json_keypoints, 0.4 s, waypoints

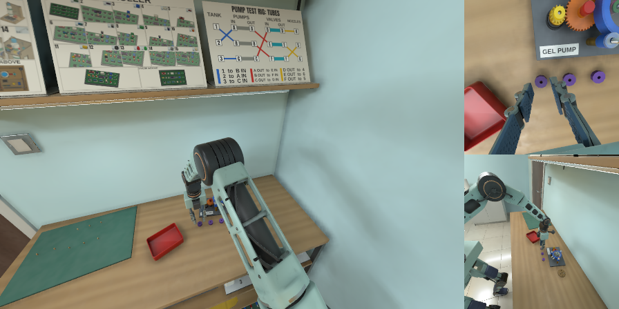R 532 272 834, 0 -1 -100, 28 -96 1, 34. Base. Camera 10 130 1535, 85 -5 -52, -6 -100 0
{"arm": {"points": [532.2, 272.5, 954.3, 524.1, 297.4, 834.1, 539.3, 245.8, 834.5]}, "base": [0.0, 0.0, 0.000]}

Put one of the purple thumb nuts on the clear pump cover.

{"arm": {"points": [531.7, 272.8, 925.9, 523.5, 298.2, 805.9, 538.8, 246.5, 806.0]}}
